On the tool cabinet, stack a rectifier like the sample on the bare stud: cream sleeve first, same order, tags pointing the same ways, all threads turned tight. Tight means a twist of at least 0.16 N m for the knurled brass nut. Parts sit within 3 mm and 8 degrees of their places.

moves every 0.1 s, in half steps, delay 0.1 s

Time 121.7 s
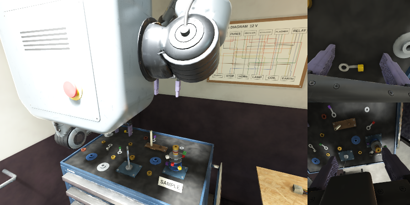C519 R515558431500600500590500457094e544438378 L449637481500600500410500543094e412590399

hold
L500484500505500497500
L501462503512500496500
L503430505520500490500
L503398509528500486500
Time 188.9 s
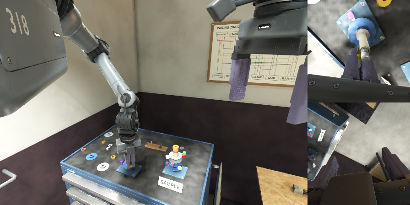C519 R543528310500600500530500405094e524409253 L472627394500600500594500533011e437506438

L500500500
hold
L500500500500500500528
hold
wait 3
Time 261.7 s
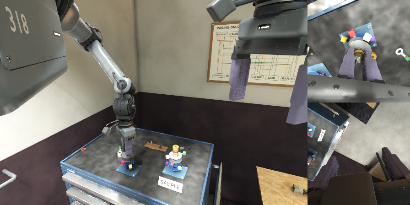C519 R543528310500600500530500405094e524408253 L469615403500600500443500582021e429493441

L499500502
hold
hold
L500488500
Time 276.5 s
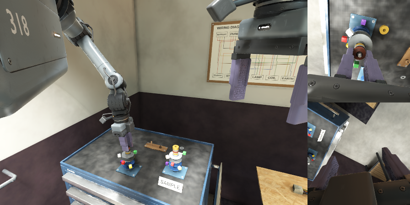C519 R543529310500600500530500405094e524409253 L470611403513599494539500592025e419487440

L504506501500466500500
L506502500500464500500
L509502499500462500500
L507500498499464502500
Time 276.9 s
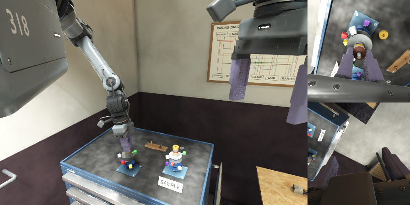C519 R543529310500600500530500405094e524409253 L470612403516599498514500599025e419488440

L507500498499470508500
L507502498500476513500
L503504499499486516500
L500506500496494518500e536520499
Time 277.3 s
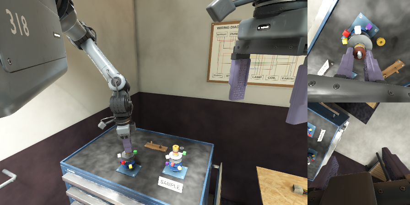C519 R543529310500600500530500405094e524409253 L470612403507600501493499600025e422491440

L500504500498500512500
hold
hold
hold
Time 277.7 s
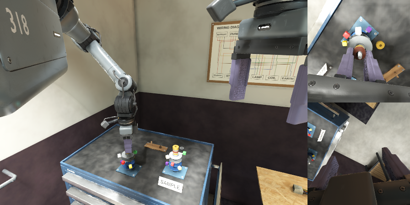C519 R543529310500600500530500405094e524408253 L470613403500600500492500600025e427494440

hold
L500500500500500500512
hold
hold
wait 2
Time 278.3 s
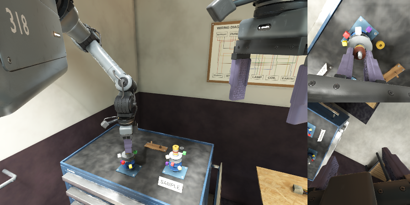C519 R543528310500600500530500405094e524409253 L470613403500600500492500600027e427494440

hold
hold
L499486502
L501466503
L514462509
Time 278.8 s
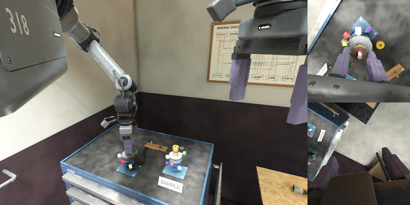C519 R543528310500600500530500405094e524409253 L470612403500600500492500600037e426493440

L528472516
L552494528
L573518541
L589534549
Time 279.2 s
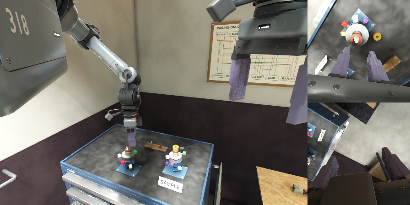C519 R543529310500600500530500405094e524409253 L477606407500600500492500600037e427492441

L596542555
L597546556e578540488
L599544556
L599542556
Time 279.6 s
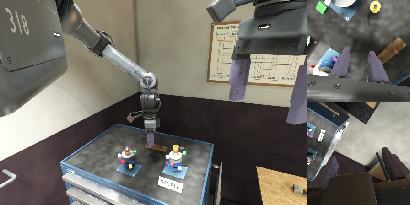C519 R543528310500600500530500405094e524408253 L497615419500600500492500600037e442500439

L597544556
L597544557
L597544557
L586540552
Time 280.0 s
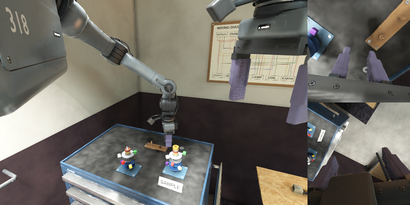C519 R543528310500600500530500405094e524408253 L519625431500600500492500600037e461510432

L572532543
L549524531
L531514521
L515508513
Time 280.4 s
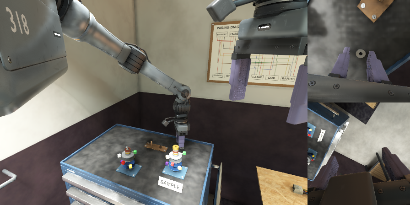C519 R543528310500600500530500405094e524408253 L535632440500600499492501600037e480517419

hold
hold
hold
hold
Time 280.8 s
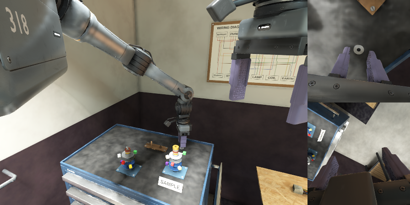C519 R543528310500600500530500405094e524408253 L537633441500600500492500600037e484518415

L500514500500500500497
L500530500
L499532497e533526450
L502522501e528520453
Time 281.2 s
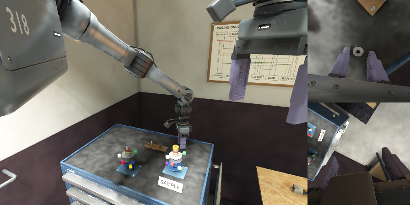C519 R543529310500600500530500405094e524408253 L537636441500600500492500600037e487521411

hold
hold
hold
hold
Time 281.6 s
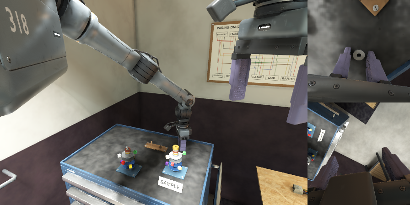C519 R543528310500600500530500405094e524408253 L537639441500600500492500600034e490523405

hold
hold
L500500500500500500466
hold
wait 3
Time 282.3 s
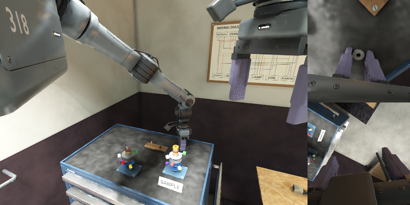C519 R543528310500600500530500405094e524408253 L537639441500600500492500600023e490523405

hold
L491498495499498502500
L486480491
L480464491500498500500
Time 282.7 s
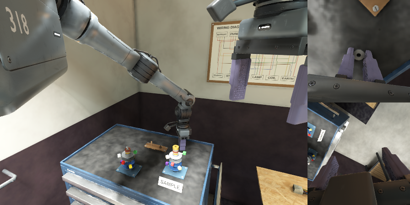C519 R543528310500600500530500405094e524408253 L536639441500600500492500600023e489523407

L464460482498496499500e410480582
L447464468498494499500e398494567
L438464465500494500500e396496552
L426458456500492500500
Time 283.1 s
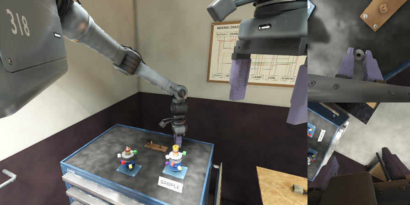C519 R543529310500600500530500405094e524409253 L528631437499600500488500599023e470518424

L408456446498490499500
L397454441498490499500
L396454438498488499500
L397454436497488501500
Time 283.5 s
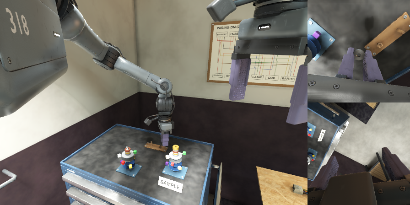C519 R543529310500600500530500405094e524409253 L509621426500600501481499598023e447512434

L396454438497490501500
L398454439497490501500
L397456441497488501500
L408466446497490501500
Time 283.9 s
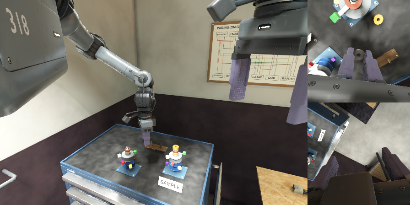C519 R543529310500600500530500405094e524409253 L487610413500600501473499596023e430501439

L426478456498492499500
L453496470
L473510485500498500500
L490512492
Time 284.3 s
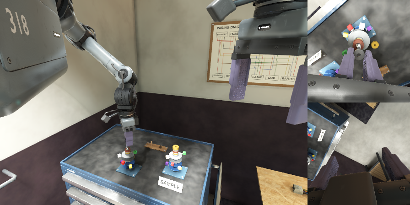C519 R543529310500600500530500405094e524409253 L470605404500600500467500594023e421491440

hold
hold
hold
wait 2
L500504500
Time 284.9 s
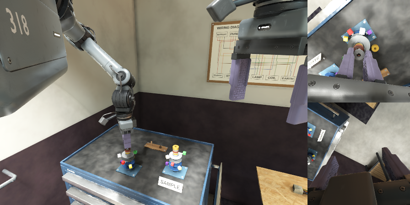C519 R543528310500600500530500405094e524409253 L469607403500600500467500594023e421492440

L500508500
L500510500
L499510502
L500512500
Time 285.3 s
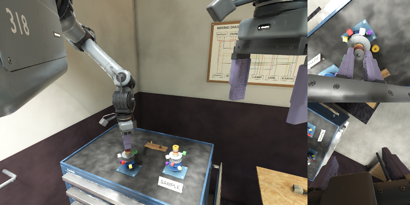C519 R543528310500600500530500405094e524409253 L469608403500600500467500594023e421493440

L500512500
L500512500
hold
hold
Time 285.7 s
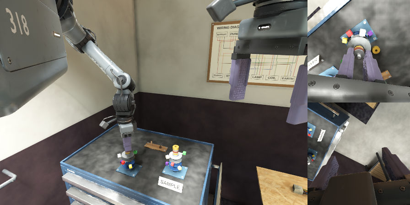C519 R543528310500600500530500405094e524409253 L469611403500600500467500594023e422494439

hold
L500500500500500500517
hold
hold
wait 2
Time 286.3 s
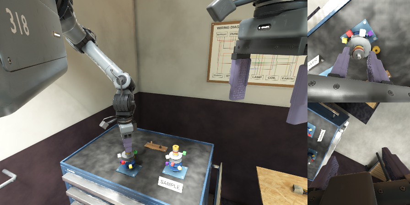C519 R543528310500600500530500405094e524409253 L469611403500600500467500594040e422495439

hold
L501490504500496500500
L501474511500490500500
L501470528500478500500
L503478547500460500500
